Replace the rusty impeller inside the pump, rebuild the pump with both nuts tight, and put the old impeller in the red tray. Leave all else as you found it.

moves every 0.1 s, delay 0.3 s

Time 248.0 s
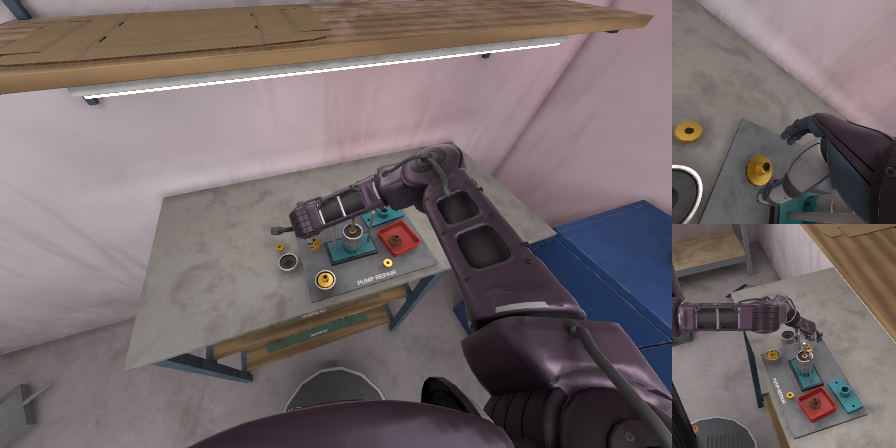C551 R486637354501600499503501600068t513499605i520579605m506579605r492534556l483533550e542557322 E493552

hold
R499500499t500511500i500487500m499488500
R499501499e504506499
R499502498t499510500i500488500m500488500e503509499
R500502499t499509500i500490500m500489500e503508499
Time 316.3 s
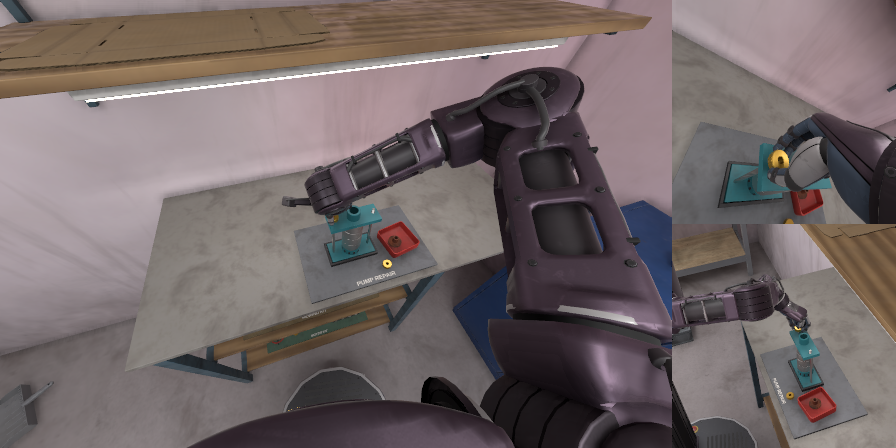C551 R502606345499600500529500596019t512522604i521553606m505555605r492535548l482534543e555529318 E493552

R499499497
hold
Rt501508498i499494498m500496499
Rt499500500i500499500m500501500e495495498
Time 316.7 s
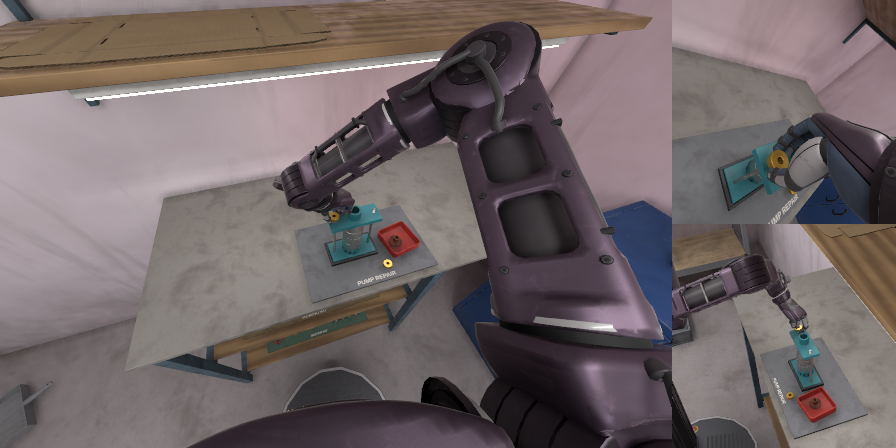C551 R502606346499600501563499578019t513522604i521553606m506554605r492535548l482534543e542522317 E493552

Rt500498500i500502500m500502500
Rt500496500i499504500m500504500
R499499498499488500500t500494500i500509499m500505500r500500502l500500501
R499500499500468500500t500497500i499508498m500505499r500499503l500500503e520493497
